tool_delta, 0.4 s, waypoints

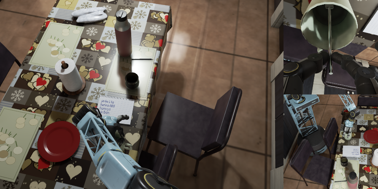R -104 1119 369, 42 91 2, -5 0 100, 2, tips 0 -15 175, 30 94 176, 0 10 178, -30 94 177. Camera 1281, 0 88 47, 100 0 0

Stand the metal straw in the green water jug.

R500500500500500500613t500430503i500497502m500568504r500497501
